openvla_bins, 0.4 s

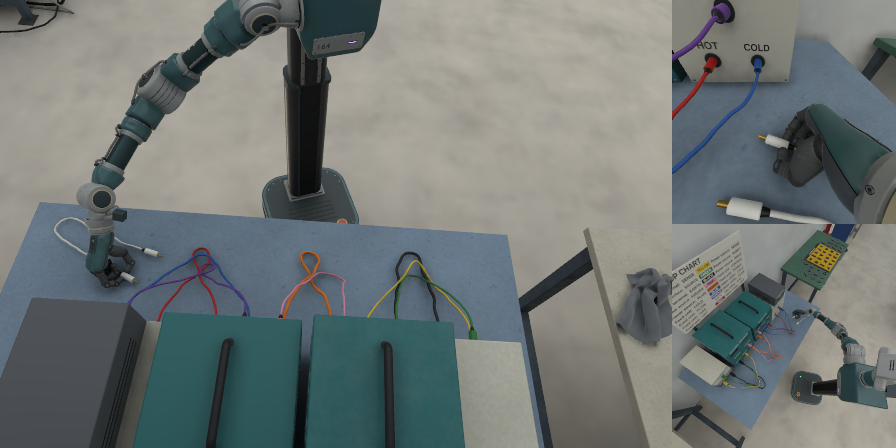R -550 141 1145, 38 64 67, -46 76 -46, 4, tips 17 32 106, 18 58 108, 6 43 74, -10 40 66, -21 39 60. Base. Camera 1108, 8 -48 -87

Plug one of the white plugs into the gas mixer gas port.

128 128 128 128 128 128 0 129 139 122 130 118 121 128 128 125 128 128 125 129 128 126 128 128 128
